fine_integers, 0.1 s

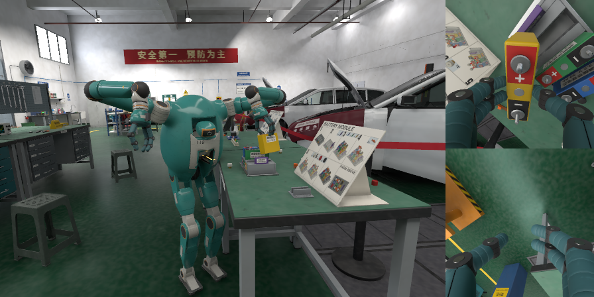R 396 -448 205, 28 -16 -95, -46 84 -28, 31, tips 0 -25 146, 12 24 147, -12 24 147. L 426 208 198, 29 20 -93, -94 -14 -32, 30, tips 0 24 145, 12 -24 147, -12 -24 147. Base. Camera 1357 -710 378, -81 55 -19, 56 82 -3
39603,-44844,20535,-7545,27877,-3363,3142,0,-2486,14561,1151,2376,14659,-1152,2355,14663,42590,20780,19781,-21352,17917,-1312,3049,0,2367,14548,1151,-2379,14704,-1152,-2405,14690,0,0,0

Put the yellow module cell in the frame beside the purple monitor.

39534,-44873,20515,-7543,27873,-3357,3127,0,-2464,14599,1152,2387,14654,-1152,2437,14660,41726,19041,19342,-18571,20209,-303,1520,0,497,13847,1151,-941,14214,-1151,-1002,14256,-7,7,-2
